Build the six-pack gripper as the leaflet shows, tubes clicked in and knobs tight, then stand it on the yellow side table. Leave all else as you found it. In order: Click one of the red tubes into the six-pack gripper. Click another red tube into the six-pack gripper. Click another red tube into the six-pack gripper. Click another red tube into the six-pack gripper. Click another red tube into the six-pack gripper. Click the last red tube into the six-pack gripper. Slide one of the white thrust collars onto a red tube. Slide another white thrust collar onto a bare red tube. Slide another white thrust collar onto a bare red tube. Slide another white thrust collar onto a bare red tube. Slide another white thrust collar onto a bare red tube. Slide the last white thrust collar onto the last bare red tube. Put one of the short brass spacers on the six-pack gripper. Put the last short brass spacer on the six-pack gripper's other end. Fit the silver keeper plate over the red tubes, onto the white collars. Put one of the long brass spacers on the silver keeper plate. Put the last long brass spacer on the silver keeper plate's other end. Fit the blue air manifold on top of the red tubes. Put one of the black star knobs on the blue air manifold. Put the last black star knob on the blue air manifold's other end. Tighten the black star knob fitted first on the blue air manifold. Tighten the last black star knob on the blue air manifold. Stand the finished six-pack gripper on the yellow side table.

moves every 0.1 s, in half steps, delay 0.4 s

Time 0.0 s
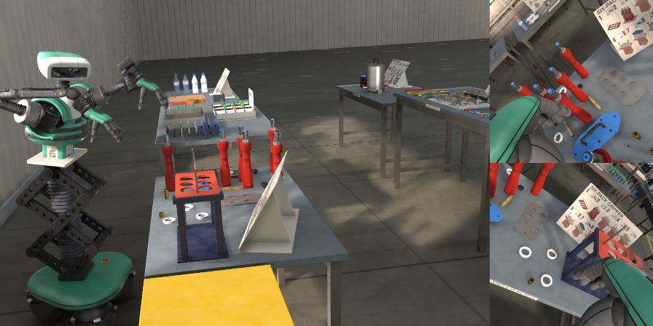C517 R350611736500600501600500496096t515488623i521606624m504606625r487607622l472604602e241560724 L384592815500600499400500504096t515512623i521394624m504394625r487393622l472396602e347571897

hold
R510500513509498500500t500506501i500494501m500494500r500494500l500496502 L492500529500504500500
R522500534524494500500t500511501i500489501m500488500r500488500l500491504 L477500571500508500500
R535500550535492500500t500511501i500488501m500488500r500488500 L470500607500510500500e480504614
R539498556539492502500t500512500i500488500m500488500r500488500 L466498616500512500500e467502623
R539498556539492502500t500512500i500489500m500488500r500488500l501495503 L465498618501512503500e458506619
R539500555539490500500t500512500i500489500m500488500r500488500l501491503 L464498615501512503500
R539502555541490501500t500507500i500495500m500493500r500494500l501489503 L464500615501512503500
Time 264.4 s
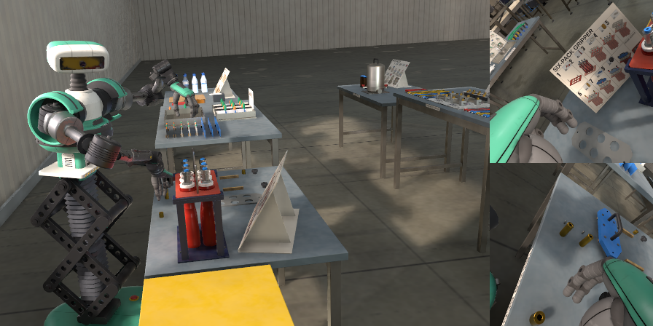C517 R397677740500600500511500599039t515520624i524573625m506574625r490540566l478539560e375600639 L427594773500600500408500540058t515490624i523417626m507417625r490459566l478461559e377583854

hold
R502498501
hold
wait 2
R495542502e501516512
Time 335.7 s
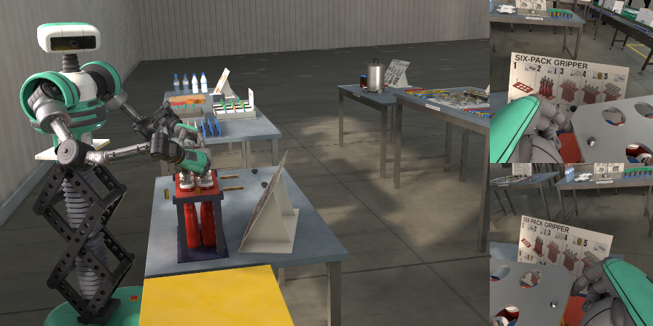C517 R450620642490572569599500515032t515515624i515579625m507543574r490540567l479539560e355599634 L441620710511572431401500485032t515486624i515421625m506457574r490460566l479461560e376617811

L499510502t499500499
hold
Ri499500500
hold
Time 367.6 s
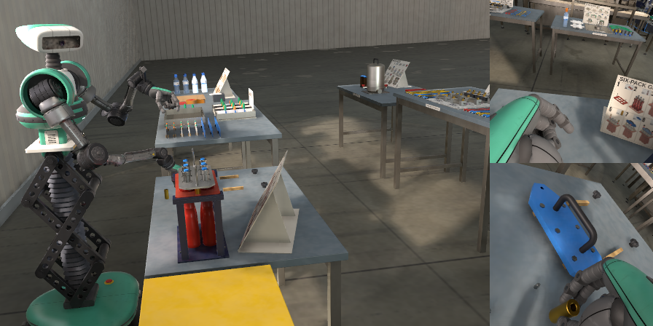C517 R409686800500600500578500563010t516534624i525561625m506558625r490540561l479540555e338623720 L409592792531572438410500456032t515486624i515421626m506457574r490460566l479461560e329608866

R501426404500512500500r500501498l500501498
R501426404499512502500
R502426402499512502500
R502426402499512502500r499501499l500501499
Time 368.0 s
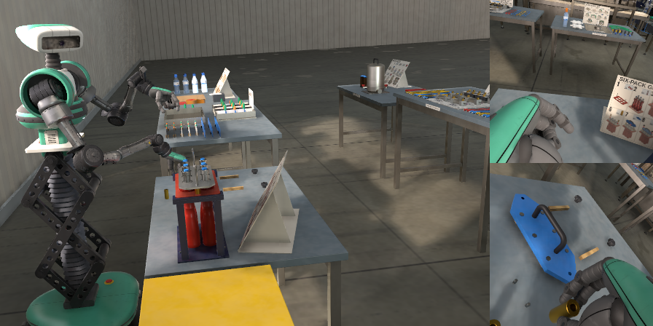C517 R409667787501600500582499558010t516534624i525561625m506557625r490541558l479540553e337622705 L409592792531572438410500456032t515486624i515421626m506457574r490460566l479461560e329608866

R500428402499512502500
R499428403499512502500
R501426404500512500500i497490497r500502499
R501426404500512500500
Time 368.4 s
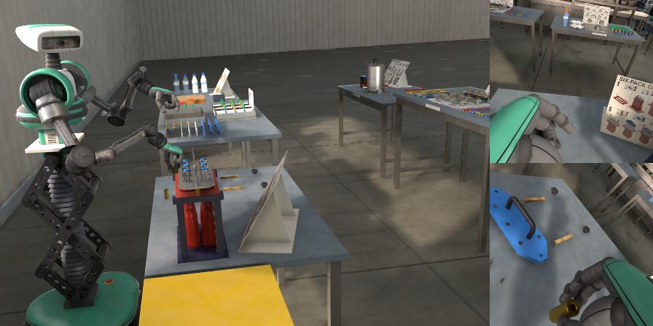C517 R410653768501600501586499551010t516534624i525561625m506557625r490541557l478541551e334618691 L409592792531572438410500456032t515486624i515421626m506457574r490460566l479461560e329608866

R502428402499512502500
R502428400499512502500
R507430400499512502500
R512434398499512502500
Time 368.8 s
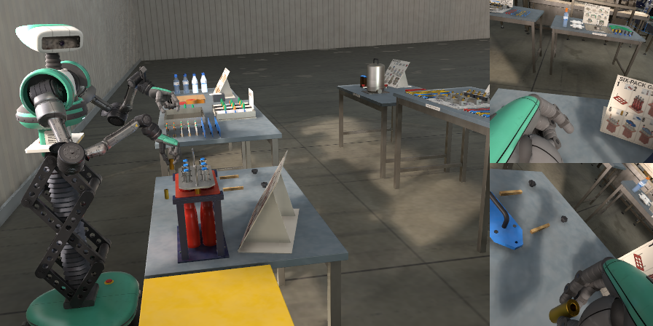C517 R410640751501600501590499544010t516534624i524561625m506557625r490543556l478542551e332614681 L409592792531572438410500456032t515486624i515421626m506457574r490460566l479461560e329608866

R517438396500512500500
R524444395500514500500
R531450396500514500500
R537456396499512502500
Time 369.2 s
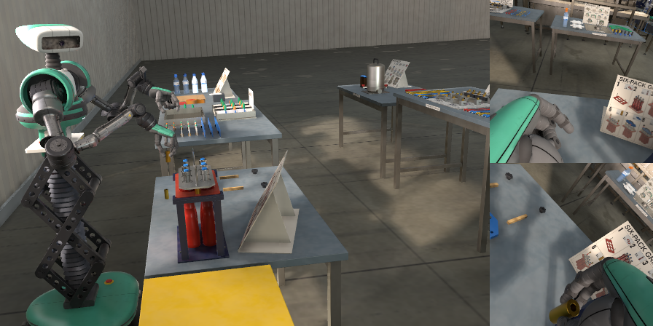C517 R411625729500600501593500536010t516534624i523561626m505557625r490543556l478542551e327603667 L409592792531572438410500456032t515486624i515421626m506457574r490460566l479461560e329608866

R544462395499512502500
R549466395498512499500
R552472396498512499500
R554474397498512499500t500516494m500494497
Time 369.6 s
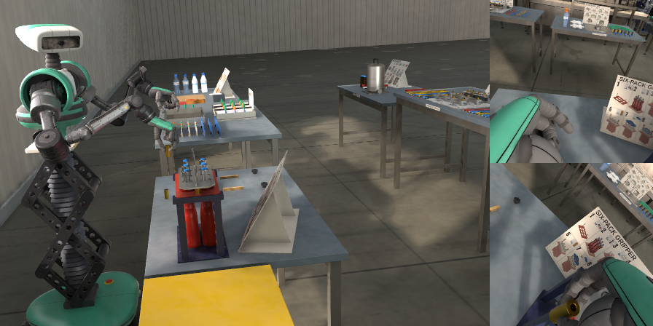C517 R416616710500600501596499528010t516534624i523561626m505557625r490543556l478542551e325597662 L409592792531572438410500456032t515486624i515421626m506457574r490460566l479461560e329608866

R556476398500514500500
R557476396501514498500
R556476398500512500500
R554476397498512499500
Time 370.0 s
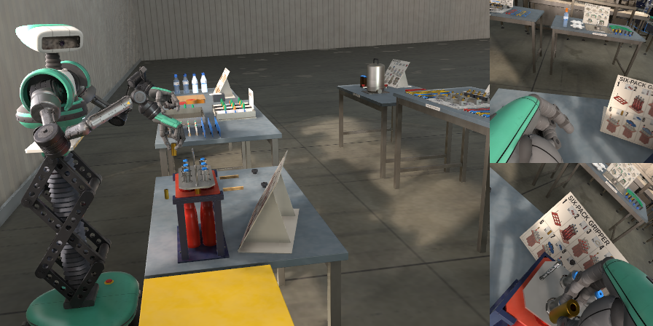C517 R427610687500600500598500520010t515534624i523561626m505557625r490543556l478542551e328590659 L409592792531572438410500456032t515486624i515421626m506457574r490460566l479461560e329608866

R556476398498512499500
R557478396499514497500
R549490408499512497500
R536514433498508499500
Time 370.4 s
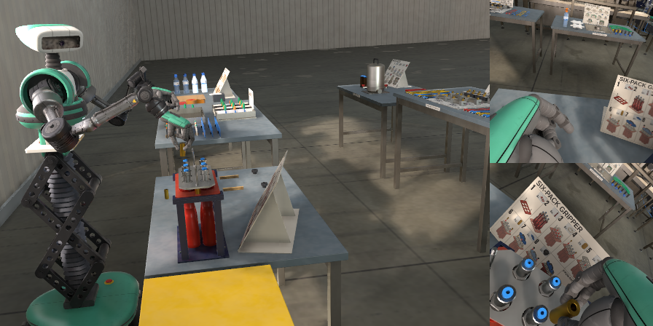C517 R438605666499600501599501511010t515534624i523561626m505558625r490543556l478542551e336586661 L409592791531572438410500456032t515486624i515421626m506457574r490460566l479461560e329608866

R523526462498504499500
R512516483
R503504497
hold
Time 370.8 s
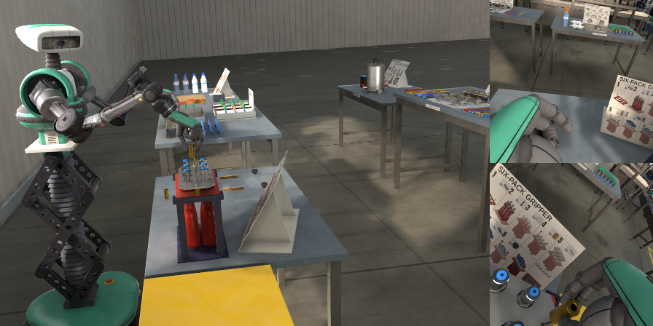C517 R447603649500600501600500504010t515534624i523561626m505558625r490543556l478542551e345581665 L409592791531572438410500456032t515486624i515421626m506457574r490460566l479461560e329608866

R499498502498502499500
R500498500t501515495i498489496
hold
hold
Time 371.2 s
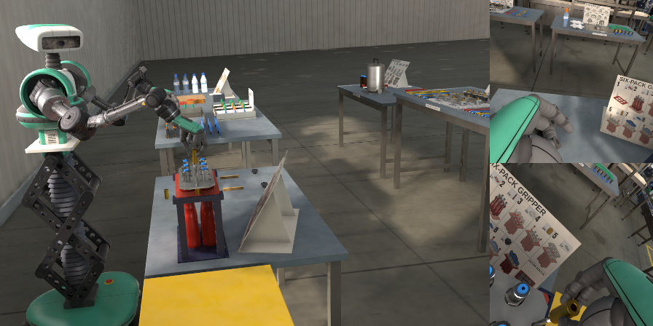C517 R449606646500600501600500503010t515534624i523561626m505558625r490543556l478542551e349580667 L409592791531572438410500456032t515486624i515421626m506457574r490460566l479461560e329608866

hold
R498506499
R498514499
R500518500
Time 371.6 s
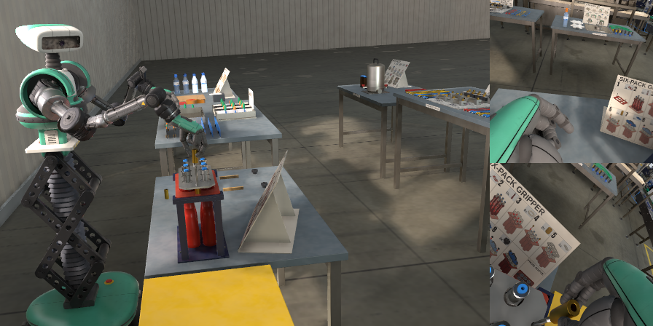C517 R449606646500600500600500502010t515534624i523561625m505558625r490543556l478542551e348580667 L409592791531572438410500456032t515486624i515421626m506457574r490460566l479461560e329608866

R500514500
R500508500
hold
hold
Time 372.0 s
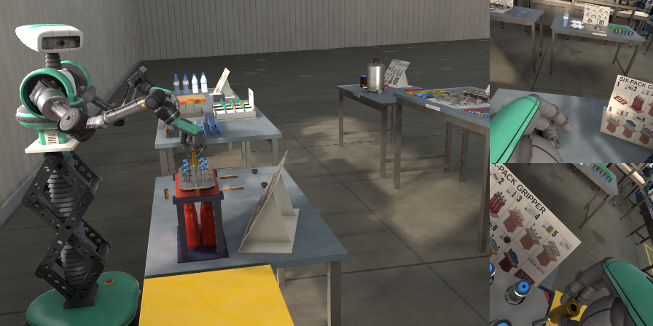C517 R449609646500600500600500502010t515534624i523561625m505558625r490543556l478542551e348581667 L409592792531572438410500456032t515486624i515421626m506457574r490460566l479461560e329608866

hold
R500520500
R500544500
R500566500
R500570500
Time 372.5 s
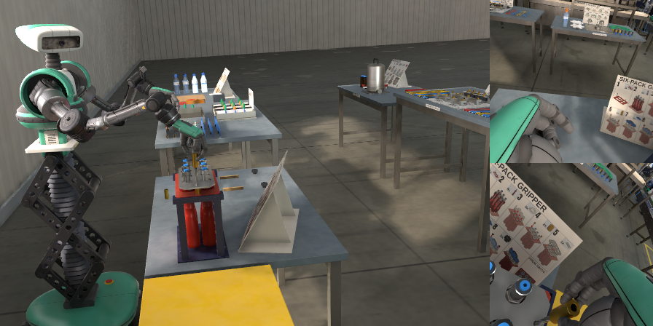C517 R449610646500600500600500502010t515534624i523561625m505558625r490543556l478542551e348581667 L409592792531572438410500456032t515486624i515421626m506457574r490460566l479461560e329608866

R502562501
R502546501
R502524501
Rm501495498
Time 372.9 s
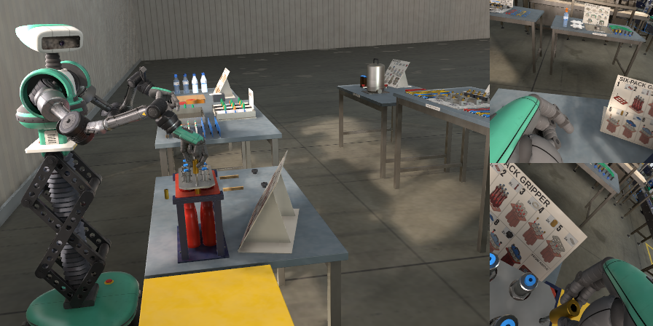C517 R449619646500600500600500502010t515534624i523560625m505557625r490543556l478542551e346585668 L408592792531572438410500456032t515486624i515421626m506457574r490460566l479461560e329608866

R500502500
hold
hold
Rt501508498i499495498m500497499
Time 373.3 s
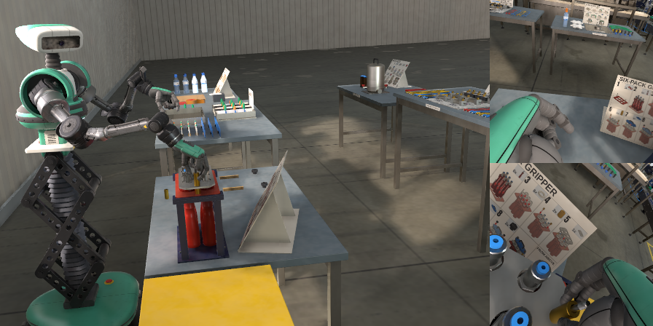C517 R449627646500600500600500502010t514533624i523560625m505557625r490543556l478542551e346587669 L408592792531572438410500456032t515486624i515421626m506457574r490460566l479461560e329608866

Rt499500500i499500500m499500500
Rt500499500i500501500m500501500
Rt500499500i500502500m500502500
Rt500498500i500502500m500503500
Rt500498500i500503500m500503500
Rt500492500i500508500m500511500r500498504l500499503
Rt501493500
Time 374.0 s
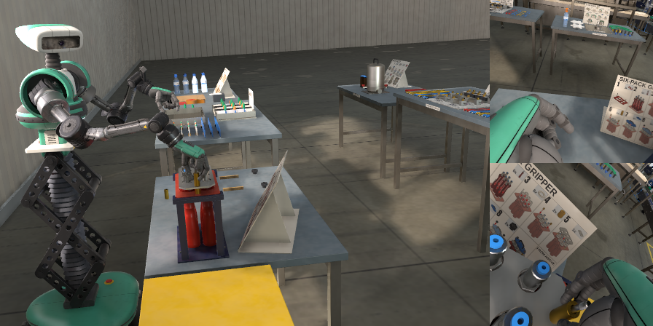C517 R449627646500600500600500502014t514531625i523561625m506558625r490543556l478542551e346587669 L408592792531572438410500456032t515486624i515421626m506457574r490460566l479461560e329608866

Rr500498507l501498506
Rr500500504l500499504
Rr500500504l500500502
Rr500500502l500500502
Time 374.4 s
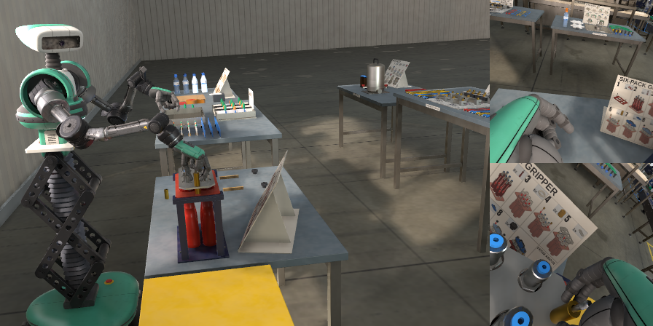C517 R449627646500600500600500502028t514525625i523568625m506568625r490542559l478541553e346587669 L409592792531572438410500456032t515486624i515421626m506457574r490460566l479461560e329608866

R500482500r500500502
R500448500r500500502
R497416501500498500500l501500502
R493396506r500499501
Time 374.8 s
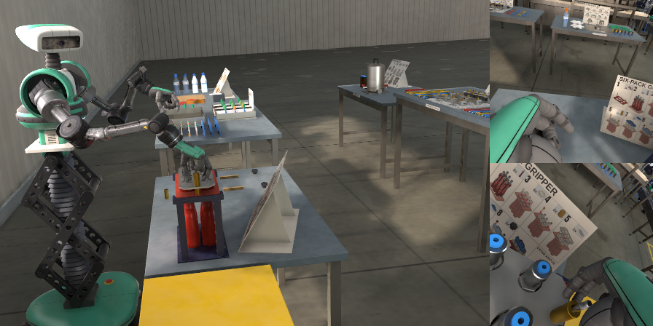C517 R449627646500600500600500502033t515523625i523570625m506570625r490541564l478540557e346587669 L409592792531572438410500456032t515486624i515421626m506457574r490460566l479461560e329608866

R478412525500496500500r500499501
R453450556500496500500
R433488582499494502500
R424502593499492502500
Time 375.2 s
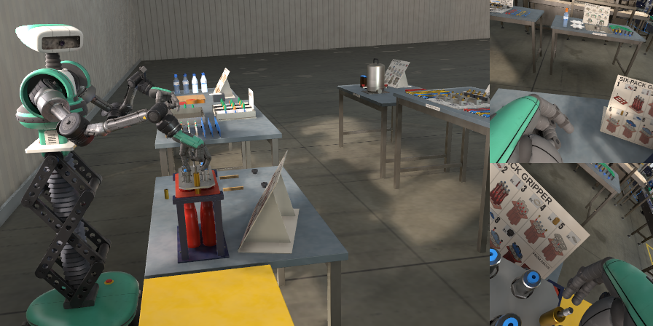C517 R449613646500600500600500503033t515523625i523570625m506570625r490541565l479539559e347583667 L409592791531572438410500456032t515486624i515421626m506457574r490460566l479461560e329608866

R423504595502492501500
R424504598502492501500
R426506599501492503500
R429508597501492503500
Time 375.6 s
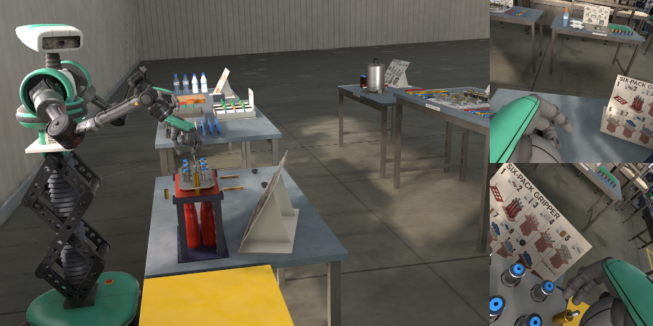C517 R438607660501600499600499506033t515523625i523570625m506570625r490540566l479539560e335586660 L409592791531572438410500456032t515486624i515421626m506457574r490460566l479461560e329608866

R432516599503492503500
R439522600502492501500
R446530603502492501500
R454536604501492503500
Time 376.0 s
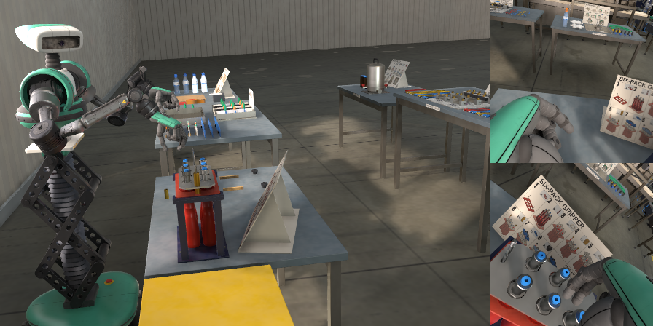C517 R423608679501600499599499512033t515523625i523570625m506570625r490540566l479539560e323589657 L409592792531572438410500456032t515486624i515421626m506457574r490460566l479461560e329608866

R462542606501492503500
R470548603502492501500
R475552602502492501500
R479556602500492500500
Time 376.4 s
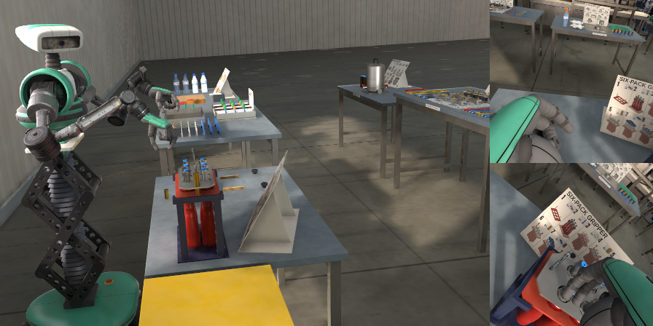C517 R412613699501600500599499517033t515523625i523570625m506570625r490540566l479539560e318594658 L408592792531572438410500456032t515486624i515421626m506457574r490460566l479461560e329608866

R483556602500492500500
R484558600500492500500
R484558600502494501500
R483560602503494499500
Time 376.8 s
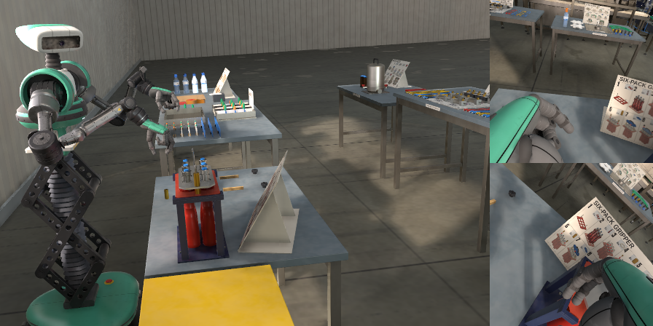C517 R407623719500600500598500522033t515523625i523570625m506570625r490540566l479539560e321599662 L409592791531572438410500456032t515486624i515421626m506457574r490460566l479461560e329608866

R483560602501492498500
R484558600501492498500
R484558600500492500500
R484558600500494500500
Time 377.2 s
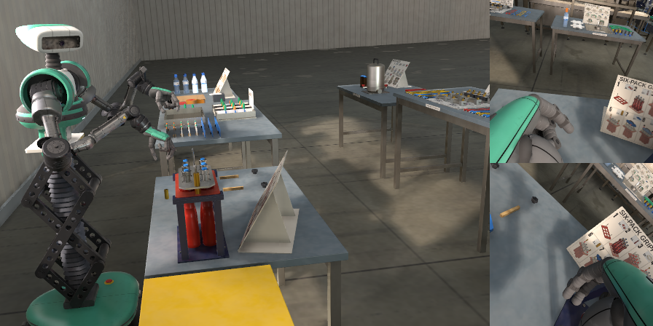C517 R404635740500600500596500527033t515523625i523570625m506570625r490540566l479539560e326609672 L409592792531572438410500456032t515486624i515421626m506457574r490460566l479461560e329608866

R483558602500494500500
R483558602501494498500
R482558601501492498500
R482558599501492498500
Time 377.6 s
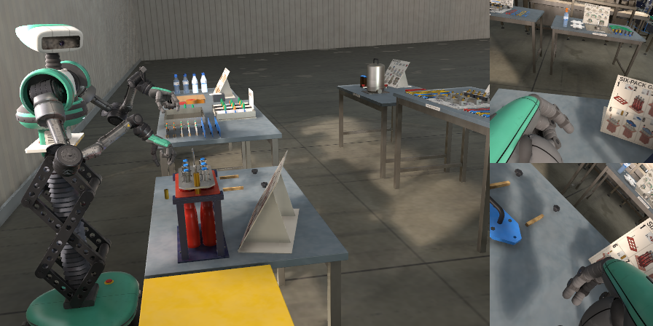C517 R401645758500600500595500531033t515523625i523570625m506570625r490540566l479539560e328616681 L409592792531572438410500456032t515486624i515421626m506457574r490460566l479461560e329608866

R484558600502492501500
R485560598502494501500
R487564584501494498500
R493568556
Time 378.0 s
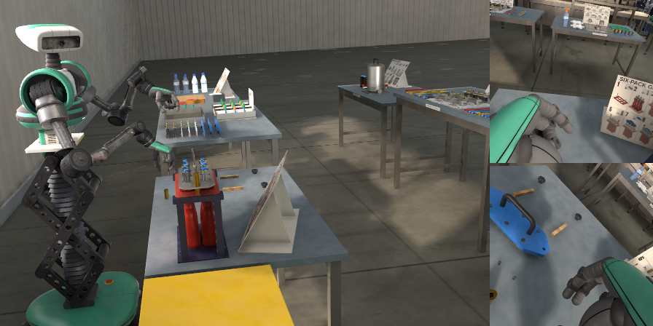C517 R397658781500600500593500536033t515523625i523570625m506570625r490540566l479539560e330624700 L409592792531572438410500456032t515486624i515421626m506457574r490460566l479461560e329608866

R497558527
R499532508
Re503498497
hold
